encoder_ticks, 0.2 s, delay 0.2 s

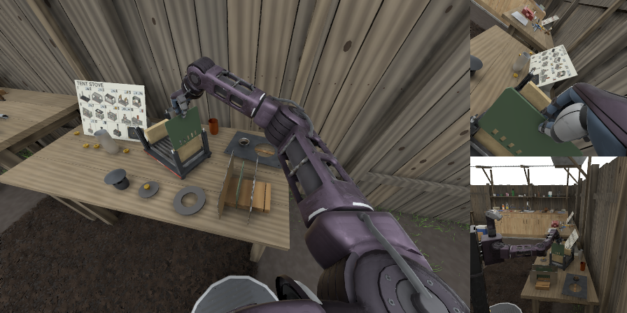R joints 87 23 -67 67 72 -64 8, 667 -41 1005, 12 7 -99, 82 55 14, 0, tips 13 36 104, 19 45 105, 5 45 105, -9 36 47, -18 35 43. Torso joints 588. Base. Head -22 46. Camera 127 -32 1311, 64 -26 -72, -37 -93 0
3033,2313,1282,2811,2866,1325,2136,0,13,36,104,19,45,105,5,45,105,-9,36,47,-18,35,43,588,0,0,2048,1799,2570

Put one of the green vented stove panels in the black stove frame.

3024,2317,1280,2820,2860,1331,2141,0,18,73,78,15,25,93,3,26,91,-9,36,46,-18,35,43,589,0,0,2048,1800,2570
